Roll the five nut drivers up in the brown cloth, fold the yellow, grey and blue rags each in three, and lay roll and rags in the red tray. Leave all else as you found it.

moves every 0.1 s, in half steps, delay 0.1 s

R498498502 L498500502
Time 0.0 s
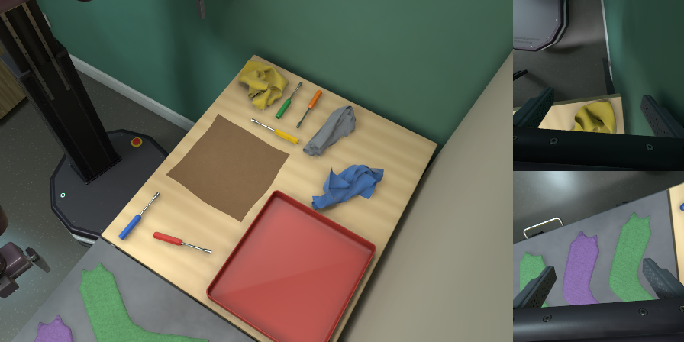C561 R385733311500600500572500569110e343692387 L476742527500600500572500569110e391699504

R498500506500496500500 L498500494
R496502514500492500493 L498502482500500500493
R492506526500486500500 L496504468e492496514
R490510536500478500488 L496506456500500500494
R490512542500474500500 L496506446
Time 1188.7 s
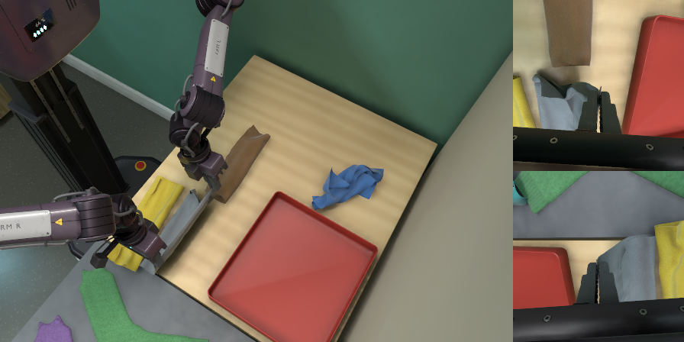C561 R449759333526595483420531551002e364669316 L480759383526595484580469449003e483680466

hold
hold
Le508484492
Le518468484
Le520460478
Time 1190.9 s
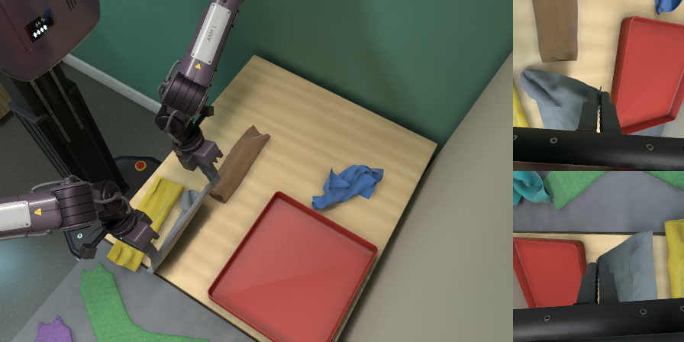C561 R449749333538590476424544548002e357665315 L480749383537590476576456452003e490664462

R500460502492500488500 L500460504492498488500
R502460500492500488500 L502460502492498488500
R502458500494500490500 L504458500494500490500
R506456498496500494500 L506456500496500494500
R508454494496500494500e504484494 L510454498498500494500e506476492
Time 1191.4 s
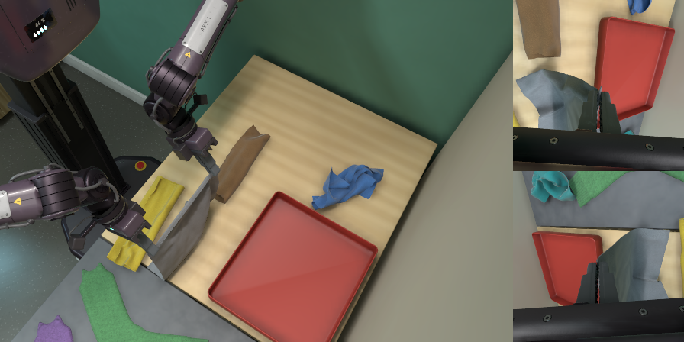C561 R449738333547584471429555545002e352661314 L481738382546584470571445456003e491662462

R512454494496500494500 L512454496498500494500e508462484
R514456492496500496500 L514456492496500494500e508450482
R514462490496500496500 L514462492496500494500e508454486
R514470492496500494500 L516472492498498496500e504466488
R518478490496502496500 L518480492498498496500e502476492
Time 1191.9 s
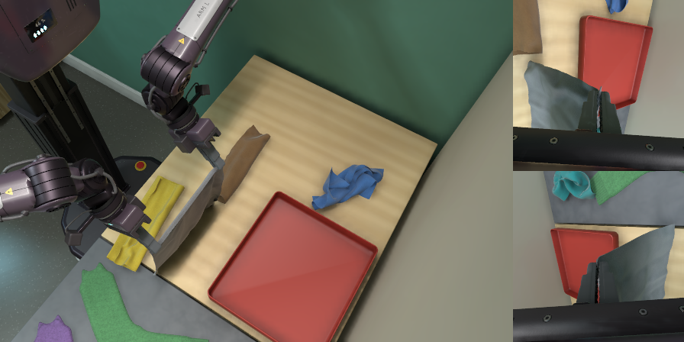C561 R453727330551580469432559543002e352658312 L485727380550580468568440457003e494652459

R520488488 L520488490500500498500e502486498
R522496488500500502500 L524496490502500502500e502490502
R526498486502500504500 L528500488502500504500
R530498484502500504500 L530500484502500504500
R530498482502500504500 L530498484502500504500
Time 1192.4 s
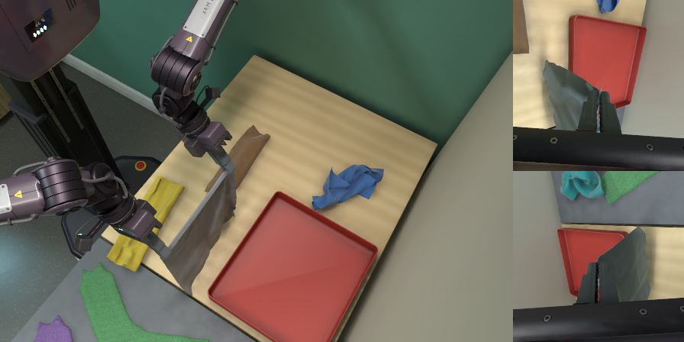C561 R459725327550581469432559543002e357658312 L491725376550581469568441457003e494647459

R526498484502500504500 L528498484502500504500
R520498488502500504500 L522498488502500504500
R512498492 L514498494
hold
R500496502
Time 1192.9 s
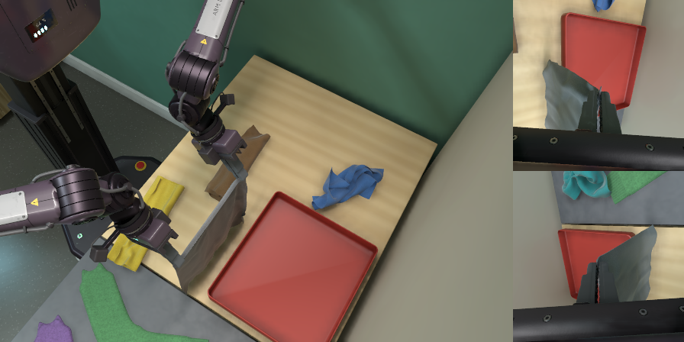C561 R466725322547583470430556544002e363660312 L498725372547583470570444456003e494647458

hold
hold
hold
hold
L500498504
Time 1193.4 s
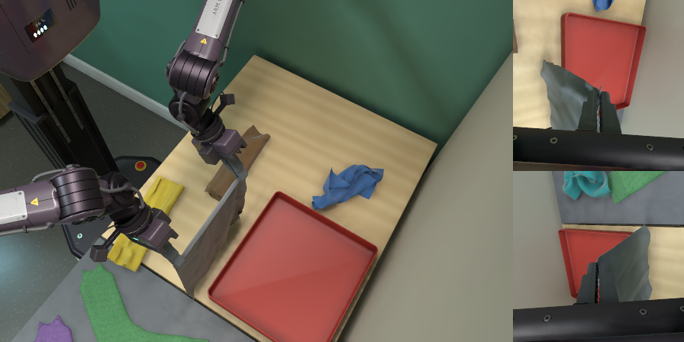C561 R466725322548583470430556544002e363660312 L497725372547583470570444456003e494647459

hold
hold
hold
hold
hold
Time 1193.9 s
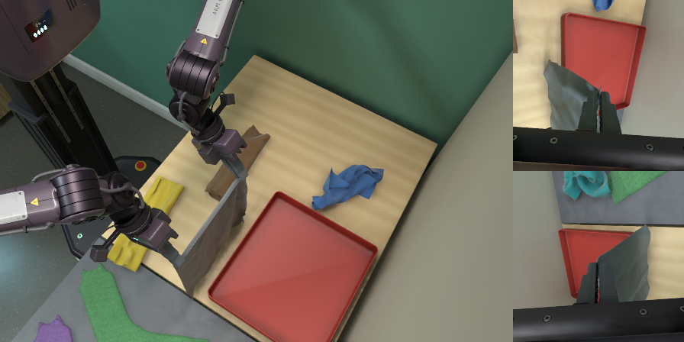C561 R466725322548583470430556544002e363660312 L497725372547583470570444456003e494647459

hold
hold
hold
hold
hold
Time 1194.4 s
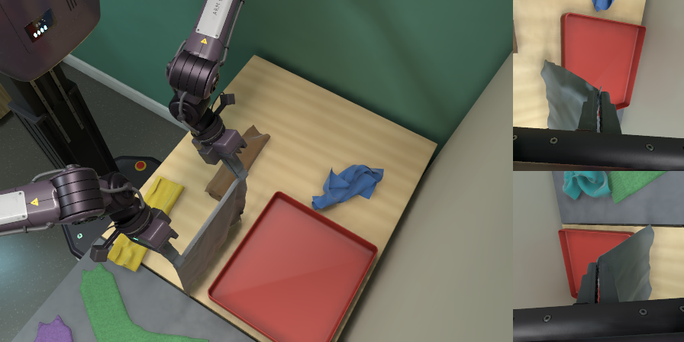C561 R466725322548583470430556544002e363660312 L498725372547583470570444456003e494647459

hold
hold
hold
hold
R502498500 L502498502
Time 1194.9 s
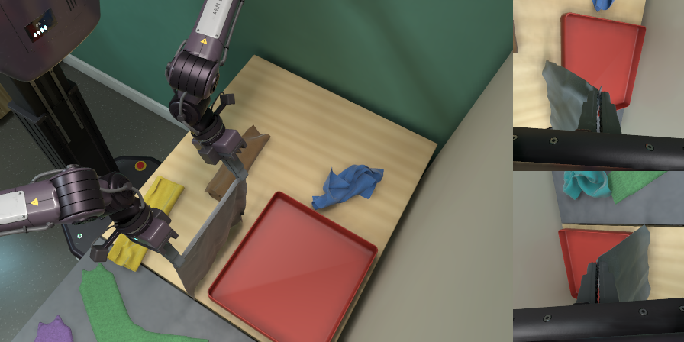C561 R466725322548583470430556544002e363660312 L498725372547583470570444456003e494647459

R506498498 L506498498
R510498494 L512498496
R514500492 L514500494
R514500492 L514500494500500500500
R514500492 L514500494
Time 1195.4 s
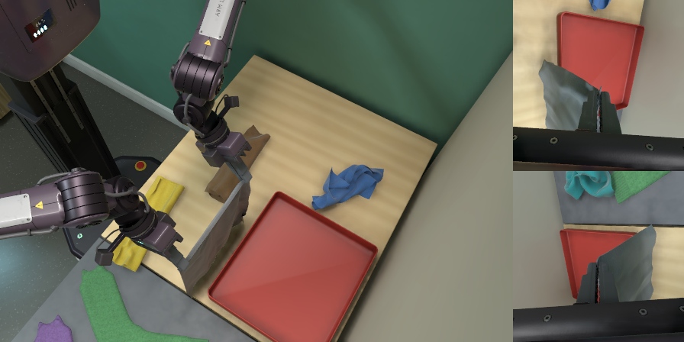C561 R469725320547583470430556544002e365660312 L500725370547583470570444456003e494647458

R512500494 L514500494
R510502494498502500500 L512502496
R508502496 L508504498500500500500
R506504498 L506504500
R504504500 L504504500
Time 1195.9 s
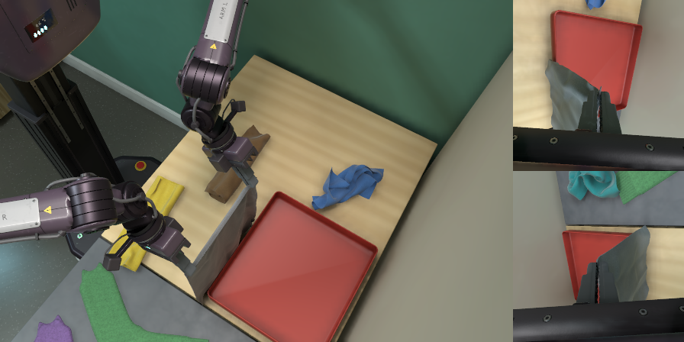C561 R472726318547583470430556544002e367661313 L503726368547583470570444456003e494647457

R500506502 L502506502
R500510502 L502510502
R500512500 L502512502
R500514500 L500514504
R498514502 L500514504
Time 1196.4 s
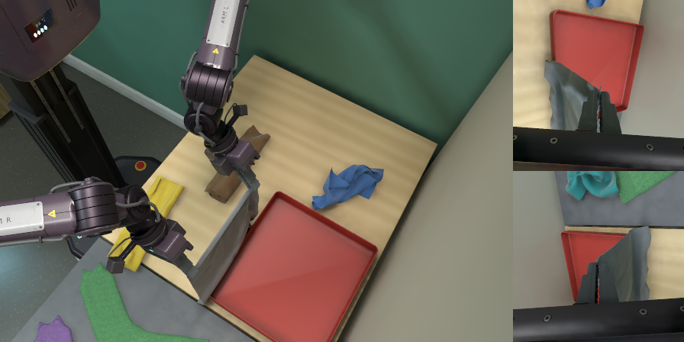C561 R473729318547583470430556544002e368662313 L504729367547583470570444456003e494648457

R498510504500500500500 L500512504
R498506502 L498508504
R498504502
hold
L500498504
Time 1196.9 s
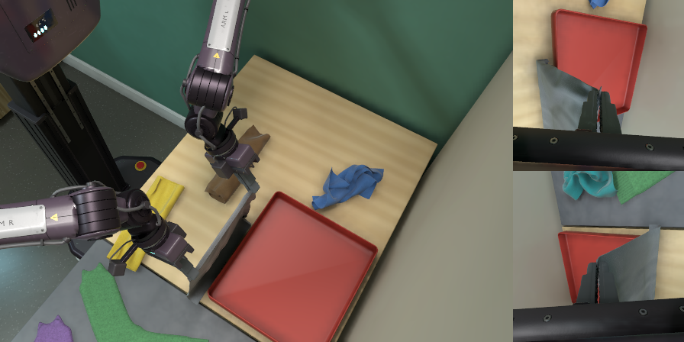C561 R473732318547583470430556544002e368663313 L504732368547583470570444456003e493650457

hold
hold
hold
R496498504 L496500506
R492500508 L492500508
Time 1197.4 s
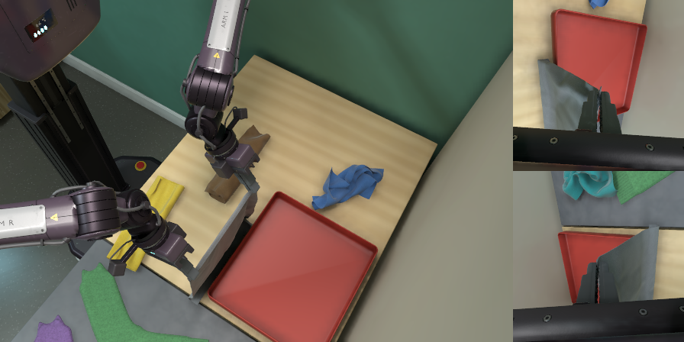C561 R473732318547583470430556544002e368663313 L504732368547583470570444456003e493649457

R486502512 L486502512
R482502514 L484504516
R480502516 L482506518
R480504516 L480506518e500500500
R478506516 L478506516
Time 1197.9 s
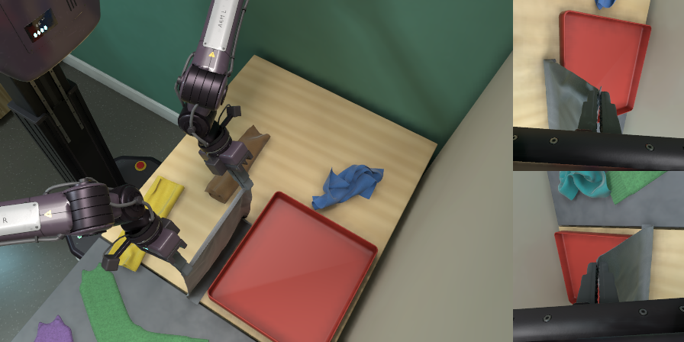C561 R469733320547583470430556544002e365663313 L501733370547583470570444456003e493651458

R478506516 L478504516
R478504516 L478506518
R478504516 L478506518
R478504516 L480504516
R478504516 L478504516
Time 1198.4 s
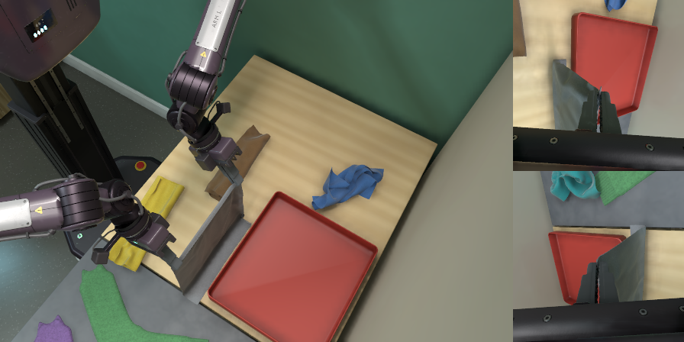C561 R463735324547583470430556545002e361663313 L494735374547583470570444456003e493652459

R478504516 L478504518
R478504516 L478506518
R478506516 L480506516
R480506516 L480506516
R480506514500500502500 L480506516
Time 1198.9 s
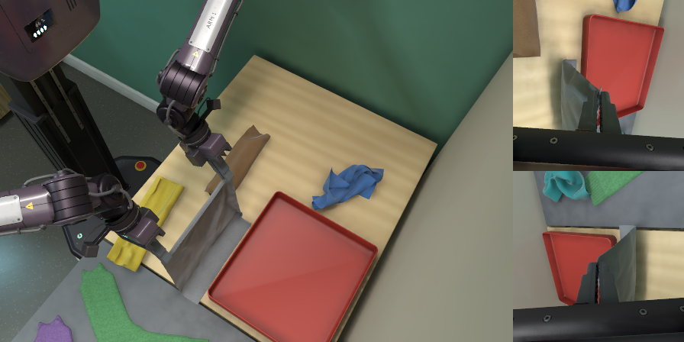C561 R457737328547583470430556545002e357662313 L489737378547583470570444456003e493654460

R480508514 L480508516502500502500
R482510514502500504500e500498498 L482510514
R482512514502500504500e504496498 L482512514502500504500
R484514512502502504500e504502500 L484514514504500506500
R482516512504500506500 L484516514504500506500
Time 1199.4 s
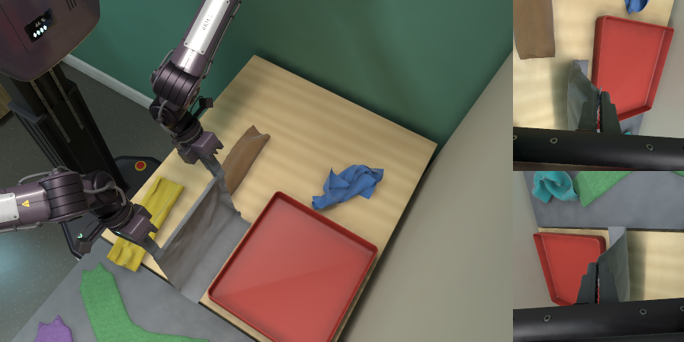C561 R452740331545585471429553545002e355662313 L483740381545585471571447455003e493656460

R484516512504500506500 L484516512504500504500
R484516512502500504500 L484518514502500504500e496504496
R486518512502500504500 L486518512502500504500
R488516510502500504500 L488516512502500504500
R490514508502500504500 L490514510502500504500
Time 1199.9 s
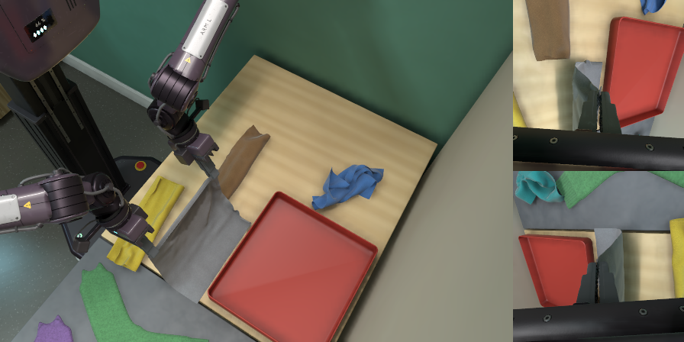C561 R448745334541587474426548547002e355663314 L479745383541587474574451453003e492658459

R492510506 L494510508502500502500
hold
R498500502
hold
hold
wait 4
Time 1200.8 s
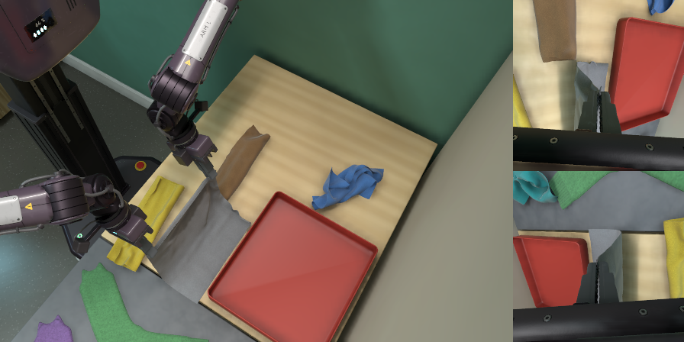C561 R447747334540588475426547547002e354663314 L478747384540588475574453452003e492659459

R494500504 L496500506
R490502508500500502500 L492502508
R486504510 L486504512500500502500
R482506512 L482506514502500502500
R480508514502500502500 L480508516502500502500
R478508514 L478510516
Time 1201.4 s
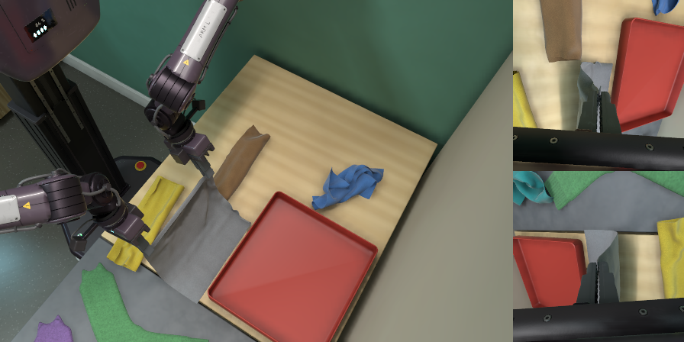C561 R444748336539589475425546547002e353663314 L476748386539589475575454452003e491660460

R478510516 L480510516500498502500
R478512516500500502500 L480510516
R480512514 L482512516502500502500
R480512514500502502500 L482514514
R482514514502500502500 L482514514502500502500
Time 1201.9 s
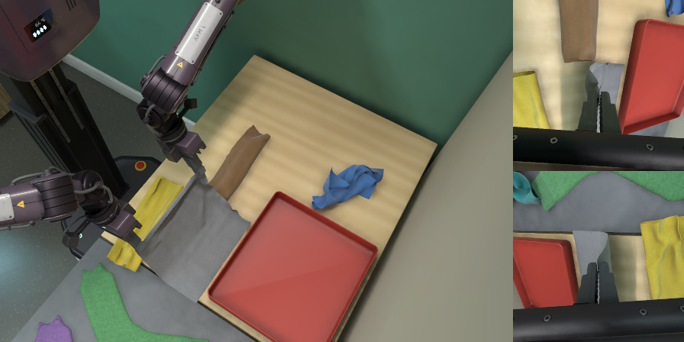C561 R439751339538589476424545548002e350663315 L471751389538589476576455453003e490663460

R482514512502500504500 L480514514502500504500
R480514512502500504500 L482514514502500504500
R480516514502500504500 L482514516502500504500e498502498
R482516514502500504500 L482516514502500504500
R484516512502500504500 L484516512502500504500
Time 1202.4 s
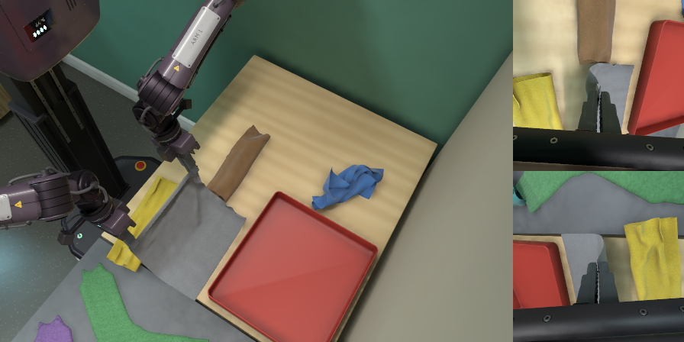C561 R434756343535591478423541549002e349664315 L465756392535591478577459451003e489665460

R484516512502500504500 L486516514504500504500
R486516512502500504500 L486516512
R488512508 L488512510502500502500
R492508506500500502500 L492508508
hold
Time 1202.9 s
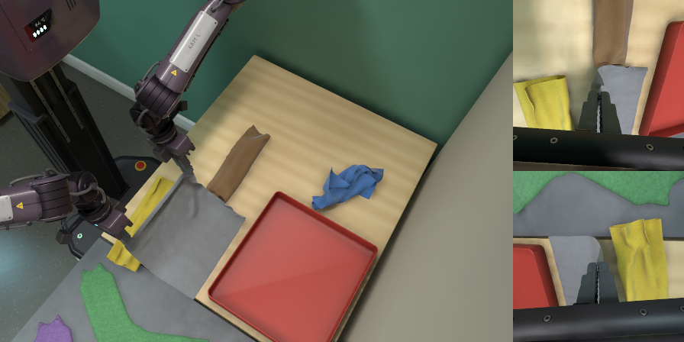C561 R430760345532593480422538550002e349665316 L462760395532593480578462450003e488668460

hold
hold
hold
hold
R498504502502500502500 L500504502502498504500
R498512500504500506500 L498512502504498506500
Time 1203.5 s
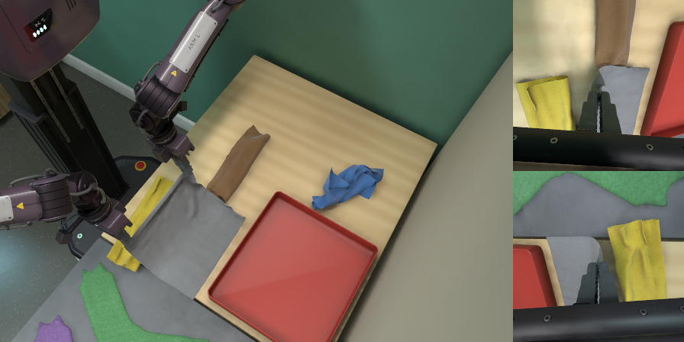C561 R430761345531593480422537550002e349666316 L461761395531593480578463450003e488668460

R500518498506500510500 L498518500506500510500
R500522498508500514500 L498522498508500514500
R500524496508498516500 L500524498508498516500
R502524496510498516500 L498524500508498516500
R502520496510498516500 L500520500510498516500
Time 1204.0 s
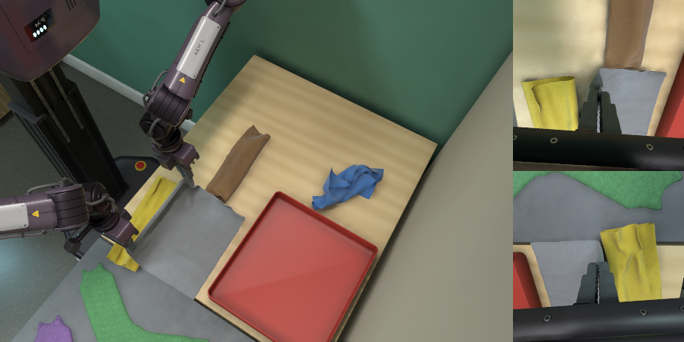C561 R430767344521597487418525551002e354669316 L461767394520597487583476449003e487669459

R504518496510498516500 L500518500510498516500
R510514494510500516500 L504516498510500514500
R512512494508500514500 L510512498508500514500
R516510492508500514500 L516508494508500514500
R518508490508500512500e548506504 L520508492508500512500
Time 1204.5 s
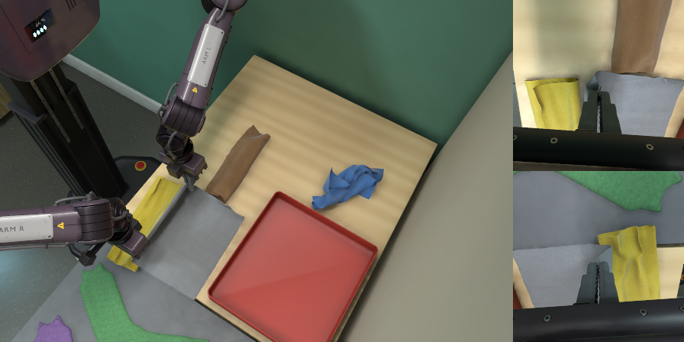C561 R432772342507600496415508552002e363673318 L463771392506600496585492449003e486671458

R518508490506500512500 L518510490508500510500
R516512490506500510500 L516512490506500510500
R514514490506500510500 L516514492506500510500
R512514492504500508500 L514516494506500508500
R512516494504500508500 L514516494506500508500
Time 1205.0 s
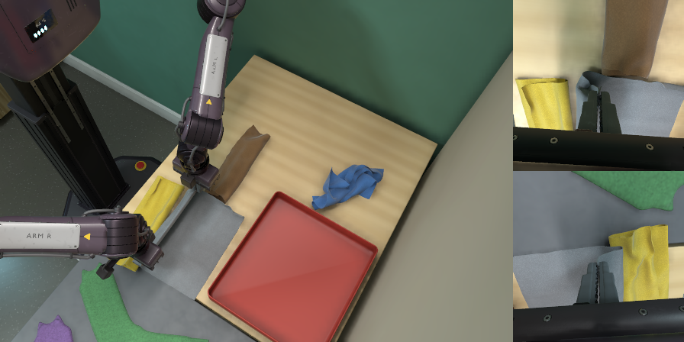C561 R437775339496600503415495552002e373675320 L468775389496600502586505448003e484671453

R512518494504500508500 L514516494504500508500
R512518494504500508500 L514518496504500508500
R510518494504500508500 L510520496504500506500
R508518496504500508500 L508520496504500506500
R506516498504500506500 L508518498504500506500
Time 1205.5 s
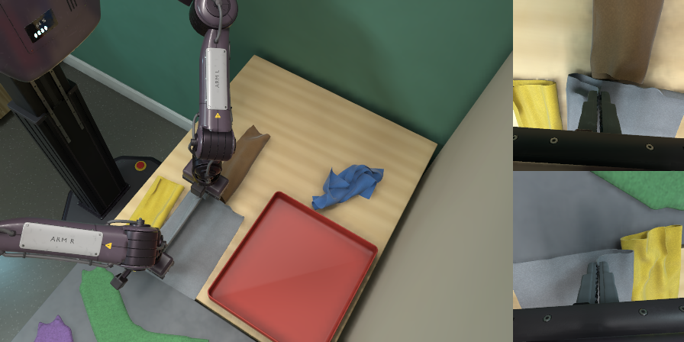C561 R441781337489599507415487552002e382677324 L471781387488599507585514449003e480673446

R504512498502500504500 L504512500504500504500
R504508500502500504500 L502508500502500504500
hold
hold
R498498502
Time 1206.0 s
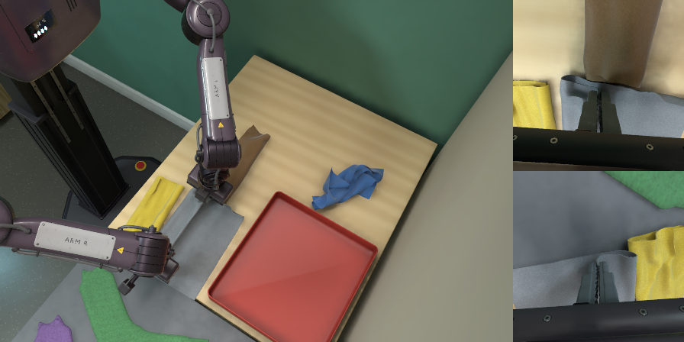C561 R442783336485598510416482551002e388679327 L472784386484598509584518449003e476675442

hold
hold
L500498504
hold
R498500502
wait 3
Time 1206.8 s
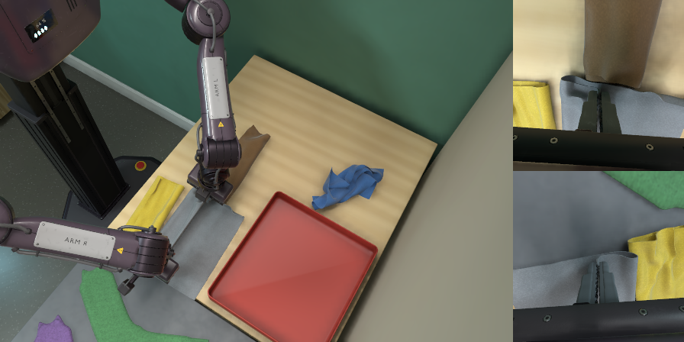C561 R442784336485598510416482551002e388679327 L472783386485598509584518449003e476675442

R500496500500500500510 L500498504500500500504
R502496500 L502498502500500500509
R504496498 L504496500
R506496498498500500519 L506496500500500498519
R508496500 L506496498
R506496500500500500509 L506496498500500500516
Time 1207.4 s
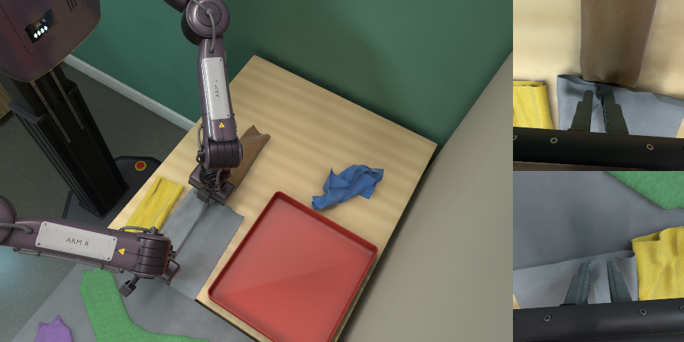C561 R443783335486599509416483551021e389678327 L474783386485598509584517449021e476674441

R506496498 L506496498
R506496498500500500503 L504496498500500500504
R506496500 L502496500
R504496500 L502496502
hold
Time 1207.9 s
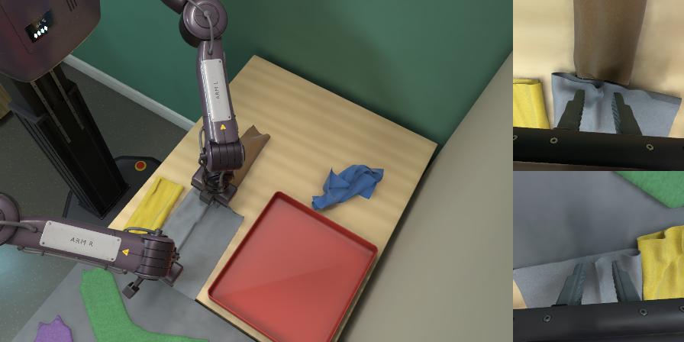C561 R445783334485598510416482551034e391678328 L475783384485598509584518449034e475674439

hold
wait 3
R502492500498500498500 L502494502498500500500
R506488498498498498500 L508488498498500498500
R512482496498498496500 L514482494496500494500
R518478496496498494500 L516478490496498494500
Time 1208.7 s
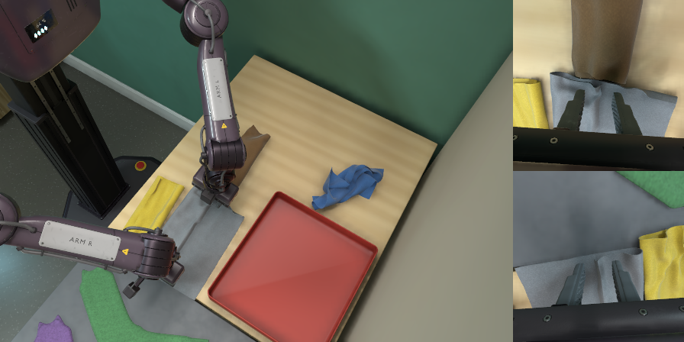C561 R446782333486599509416484551034e391678327 L476782384486599509584517449034e475673439

R522478492494498492500 L520478488496498494500
R524480492496498492500 L522482486496498492500
R524484490496498494500 L522486488496498492500
R526488488496500494500 L522488486496500494500e496486484
R528490488496500496500 L526490486496500496500
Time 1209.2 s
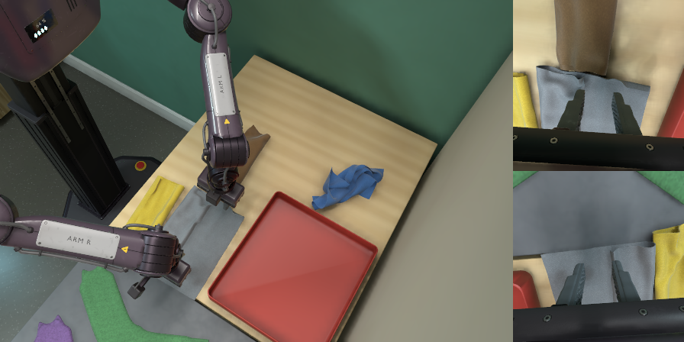C561 R452777331492600505414491550034e391675326 L482777380492600505586509450034e477670440

R528490488496500496500 L526490484496500496500
R530490488496498494500 L524492486496500494500
R530492486496498494500 L524492486496500494500
R528494486496500494500 L524494486496500494500
R526496486 L522494486496500496500
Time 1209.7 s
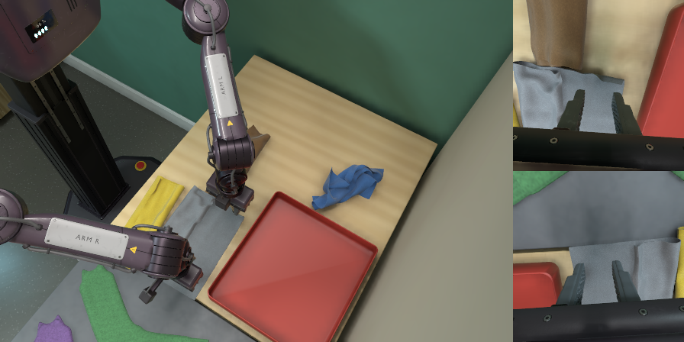C561 R461775326497600502413497550034e395674327 L489775375497600502586504450034e476668436

R522496490498500496500 L516496490498498496500
R516496496 L510498496
R506498498498500498500 L504498502498500498500
hold
hold
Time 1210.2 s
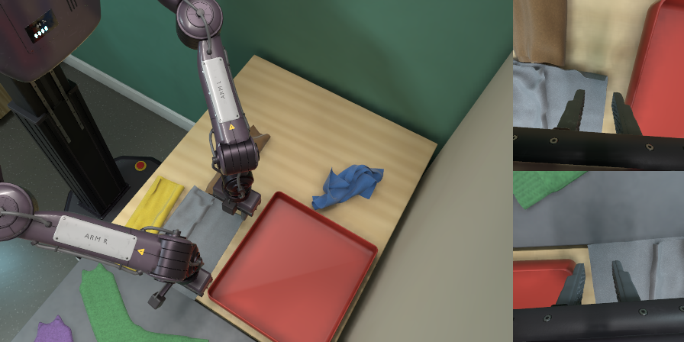C561 R466775323500600500413500550034e399673329 L494775372500600500587500450034e474668433

hold
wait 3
R498496502
hold
R500496502 L498496506502500500500
R500498502
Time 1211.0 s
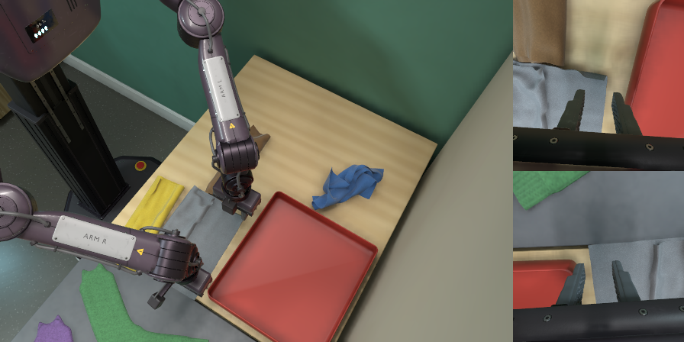C561 R466775323500600500413500550034e399673329 L494775372500600500587500450034e474668434

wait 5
R498496504
hold
hold
hold
R498502504 L498502504
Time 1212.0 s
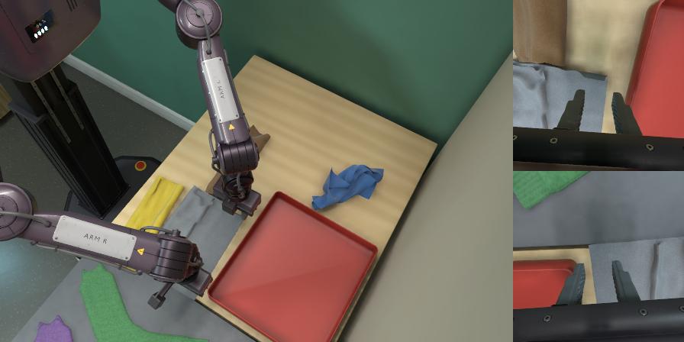C561 R466775323500600500413500550034e399673329 L494775372500600501587500450034e473668433

R498516504e512516508 L498516504e492518494
R498534504e512534506 L498532506e496536496
R498542502e512544506 L498542506e494546496
R500542502e510544508 L500542504e490546494
R498536502e508540506 L498536504e494542496
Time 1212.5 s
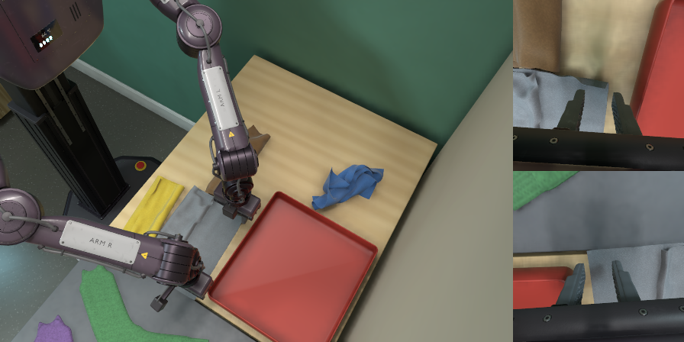C561 R467783323500600500413500550034e399679329 L494783372500600501587500450034e473674432

R496522502e508528504 L498522504e498528496
Le494510496
hold
hold
hold
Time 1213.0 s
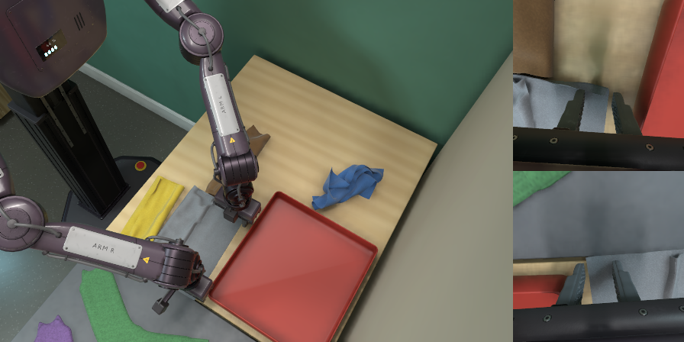C561 R466787323500600500413500550034e399685328 L494787372500600500587500450034e473680433

hold
hold
R498500504 L498500504
R498502504 L496502506
R498504504 L496502506
R498504504500500500496 L498504506498500500495
